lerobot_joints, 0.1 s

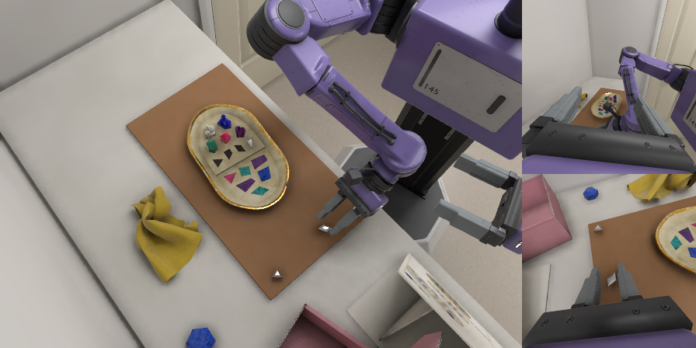R joints 112 23 61 127 20 107 93, 469 -80 62, 71 -22 -67, -30 -95 0, 32. L joints 145 67 47 126 29 -41 90, 410 57 336, 7 -99 -7, -98 -6 -18, 94. Torso joints 647. Camera 799 -31 928, -35 -25 -91, -60 80 1
{"right_j1.pos": 112.3, "right_j2.pos": 22.5, "right_j3.pos": 61.2, "right_j4.pos": 126.7, "right_j5.pos": 19.8, "right_j6.pos": 106.5, "right_j7.pos": 92.6, "right_grip.pos": 34, "left_j1.pos": 145.1, "left_j2.pos": 67.2, "left_j3.pos": 47.0, "left_j4.pos": 126.2, "left_j5.pos": 28.8, "left_j6.pos": -40.8, "left_j7.pos": 90.3, "left_grip.pos": 100, "t1.pos": 647.0}

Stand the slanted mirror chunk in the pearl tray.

{"right_j1.pos": 109.4, "right_j2.pos": 21.7, "right_j3.pos": 58.9, "right_j4.pos": 124.9, "right_j5.pos": 17.0, "right_j6.pos": 105.0, "right_j7.pos": 94.6, "right_grip.pos": 34, "left_j1.pos": 145.2, "left_j2.pos": 67.2, "left_j3.pos": 47.0, "left_j4.pos": 126.2, "left_j5.pos": 28.8, "left_j6.pos": -40.7, "left_j7.pos": 90.3, "left_grip.pos": 100, "t1.pos": 647.0}
